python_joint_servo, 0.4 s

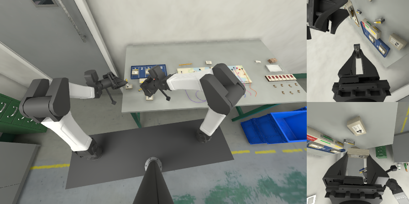R joints 34 15 120 2 77 -10, 400 -29 93, 41 56 -72, -77 64 6, 54. L joints 4 24 130 -40 35 46, 459 114 144, 46 -86 -23, 27 38 -88, 15. Camera 16 -9 706, 44 -6 -89, -14 -99 0
right.servo_j([0.598, 0.269, 2.097, 0.043, 1.340, -0.167])
right.gripper.move(0.054)
left.servo_j([0.071, 0.415, 2.261, -0.696, 0.606, 0.796])
left.gripper.move(0.015)

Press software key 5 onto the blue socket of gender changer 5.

right.servo_j([0.437, 0.085, 2.366, -0.148, 1.060, -0.559])
right.gripper.move(0.044)
left.servo_j([0.308, 0.440, 2.226, -0.691, 0.627, 0.805])
left.gripper.move(0.005)
